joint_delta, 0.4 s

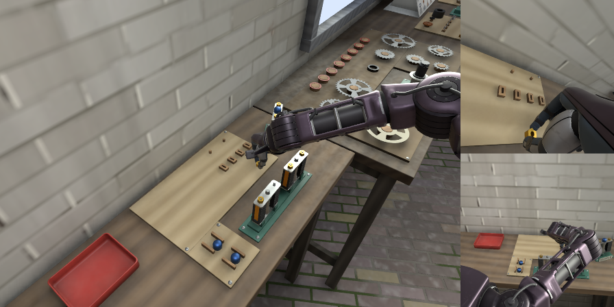R joints 98 30 -122 77 62 -56 88, 641 -180 944, 0 0 -100, 92 -40 0, 3, tips 13 28 104, 13 49 105, 6 38 53, -8 35 47, -18 35 43. Torso joints 695. Base. Camera 263 254 1536, 53 -47 -70, -66 -75 1

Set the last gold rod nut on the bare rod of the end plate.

R606616491754485544380497t501508498i501491497m500500500r500500500l500500500 T499
